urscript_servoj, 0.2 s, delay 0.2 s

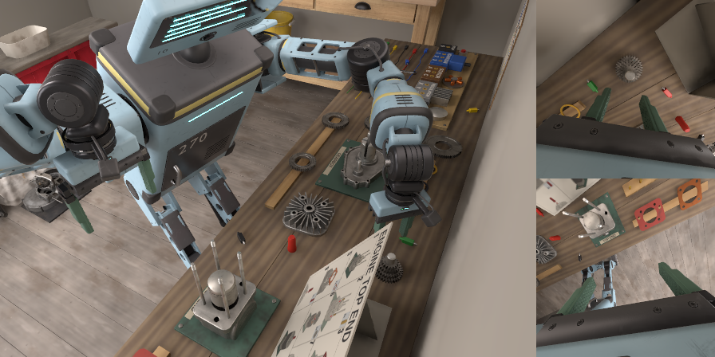R joints 14 110 52 124 -52 106 -128, 319 -343 345, 0 0 -100, 0 -100 0, 110. L joints 128 12 -110 64 -73 79 14, 615 91 108, -1 1 -100, -56 -83 0, 51. Torso joints 389. Base. Camera 830 -496 800, -53 52 -67, 73 68 -5
servoj([0.2413, 1.9285, 0.9083, 2.1636, -0.9031, 1.8516, -2.2424]) # right
rq_move(0) # right
servoj([2.2422, 0.2175, -1.9234, 1.1215, -1.2670, 1.3845, 0.2465]) # left
rq_move(138) # left
set_torso([0.389])
set_base([0.000, 0.000, 0.0000])

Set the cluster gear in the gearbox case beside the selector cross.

servoj([0.2415, 1.9268, 0.9080, 2.1638, -0.9036, 1.8518, -2.2428]) # right
servoj([2.1717, 0.1254, -1.9289, 0.9685, -1.2826, 1.3629, 0.2259]) # left
